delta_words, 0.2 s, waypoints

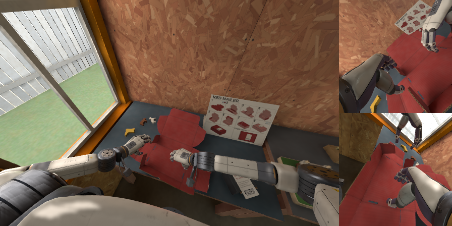R 53 668 243, -3 100 7, -83 -6 56, 65, tips 15 7 124, 21 87 125, 4 87 125, -12 87 121, -28 89 109. L -140 615 318, 26 91 34, -60 42 -68, 65, tips 15 -7 124, 21 -86 125, 4 -87 125, -12 -87 122, -28 -89 109. Camera 748, 0 72 70, 100 0 0

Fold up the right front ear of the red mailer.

R right 9 up 24 near 25 tipaway 5 cw 13 tipleft 3 open 1t500500500i500500500m500499500r500500500l500501500 L right 20 down 8 away 2 tipnear 5 cw 7 tipleft 6t500500500i500500500m500500500r500500500l500500500
